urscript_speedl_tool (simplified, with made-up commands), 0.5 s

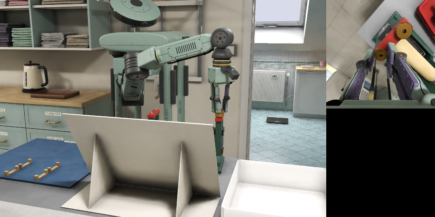R 203 286 1274, 0 100 0, -89 0 -46, 25. Base. Camera 1358, 0 22 98, 100 1 0

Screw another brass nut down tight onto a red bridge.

speedl(in_tool([0.000, 0.000, 0.000, 0.00, 0.00, 1.92]), a=5)
rq_move(213)
set_base([0.000, 0.000, 0.000])
